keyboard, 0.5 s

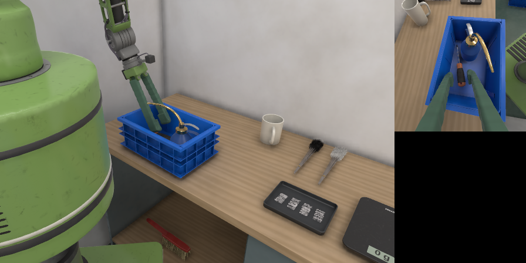R -123 505 940, 39 90 -17, -40 1 -92, 48. Camera 1387, 1 50 87, 100 -3 0

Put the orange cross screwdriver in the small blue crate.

> a23 r108 w10 k2 l4 z3
